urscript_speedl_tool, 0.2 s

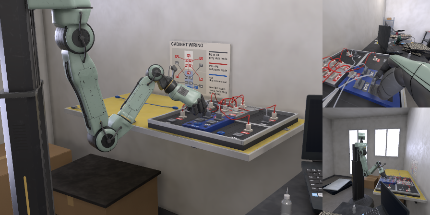R 157 443 1666, 38 82 43, 75 0 -67, 9, tips 20 37 149, 21 76 151, 8 54 75, -14 51 68. Base. Camera 531, -1 24 97, 100 2 0

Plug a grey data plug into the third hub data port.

speedl(in_tool([-0.010, -0.007, 0.006, 0.00, 0.06, 0.00]), a=5)
rq_move(255)
set_thumb([0.000, 0.000, 0.000])
set_index([0.000, 0.000, 0.000])
set_middle([0.000, 0.000, 0.000])
set_ring([0.000, 0.000, 0.000])
set_base([0.000, 0.000, 0.00])
